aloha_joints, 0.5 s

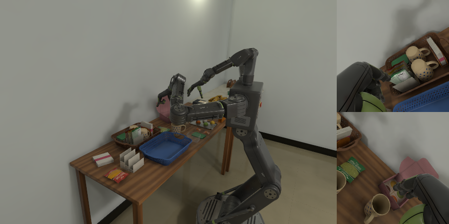R joints -20 127 21 128 79 -46 68, 435 -267 314, 0 0 -100, 100 0 0, 96, tips 15 -12 123, 21 106 124, 4 106 125, -13 107 122, -28 104 102. L joints 83 41 -62 113 59 -98 61, 504 153 342, 0 0 -100, -100 0 0, 71, tips 15 12 123, 15 -104 124, 6 -44 75, -10 -40 69, -22 -39 61. Torso joints 464. Base. Camera -97 1377 830, 40 -84 -36, -90 -43 2
[1.449, 0.713, -1.083, 1.964, 1.030, -1.714, 1.069, 0.74, 0.015, 0.012, 0.123, 0.015, -0.104, 0.124, 0.006, -0.044, 0.075, -0.010, -0.040, 0.069, -0.022, -0.039, 0.061, -0.356, 2.217, 0.362, 2.243, 1.372, -0.796, 1.191, 1.00, 0.015, -0.012, 0.123, 0.021, 0.106, 0.124, 0.004, 0.106, 0.125, -0.013, 0.107, 0.122, -0.028, 0.104, 0.102, 0.464, 0.000, 0.000, 0.000]

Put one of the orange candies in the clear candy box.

[1.451, 0.716, -1.080, 1.978, 1.033, -1.721, 1.077, 0.74, 0.015, 0.012, 0.123, 0.015, -0.106, 0.124, 0.006, -0.044, 0.075, -0.010, -0.040, 0.066, -0.021, -0.039, 0.059, -0.341, 2.209, 0.357, 2.255, 1.369, -0.803, 1.193, 1.00, 0.015, -0.012, 0.123, 0.021, 0.106, 0.124, 0.004, 0.106, 0.125, -0.013, 0.107, 0.122, -0.028, 0.104, 0.102, 0.464, -0.067, -0.069, -0.182]
